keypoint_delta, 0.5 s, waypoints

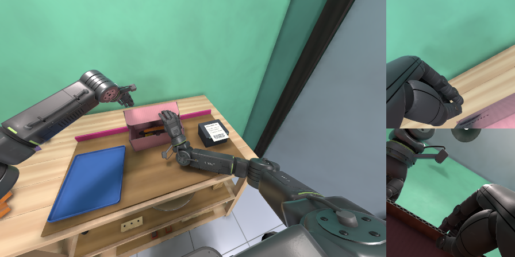R -135 335 459, -56 -17 81, 5 -98 -17, 0, tips 13 29 104, 19 40 105, 4 42 105, -11 42 103, -23 40 91. L -272 308 504, 13 95 29, 40 21 -89, 0, tips 12 -36 104, 18 -44 106, 3 -43 105, -10 -42 102, -23 -49 92. Base. Camera 525, 0 67 74, 100 0 0

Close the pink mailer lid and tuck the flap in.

R501511499500555501497519507t500490499i501515500m500513500r500512500l500513500 L537512497480505488483506489t500498499i500502499m500500500r500500500l500499500 B500500500
